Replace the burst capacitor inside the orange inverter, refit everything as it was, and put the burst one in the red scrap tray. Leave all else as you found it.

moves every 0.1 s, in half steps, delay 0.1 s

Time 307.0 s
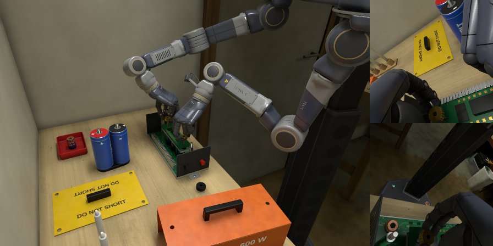C531 R486621465500600500600500499017t515529624i524562625m506561625r490543556l478542551e513557512 L502621433500600500577500564017t516471624i524438626m507439625r490458556l478459551e583601410

R506510497 L502508498
R504508500 L502508500
R502504500
hold
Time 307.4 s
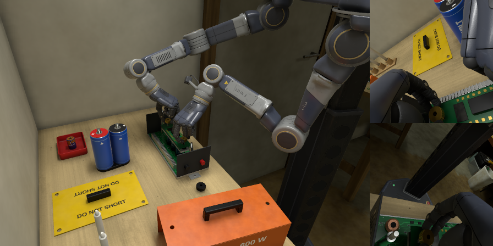C531 R486623465500600500600500499017t515529624i524561625m506561625r490543556l478542551e514558511 L502623433500600500577500564017t516471624i524438626m507439625r490458556l478459551e584601410

hold
hold
Re503510494
Re509522491
Re511526489
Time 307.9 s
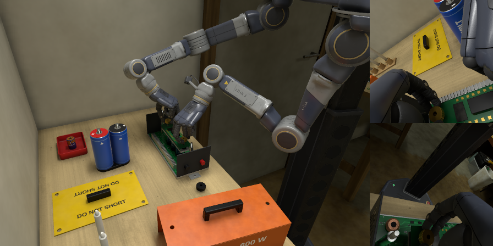C531 R486623465500600500600500499017t515529624i524561625m506561625r490543556l478542551e515561511 L502623433500600500577500564017t516471624i524438626m507439625r490458556l478459551e584601410

Re511524487
Re509520487
Li498508497m499506498r500499499
hold
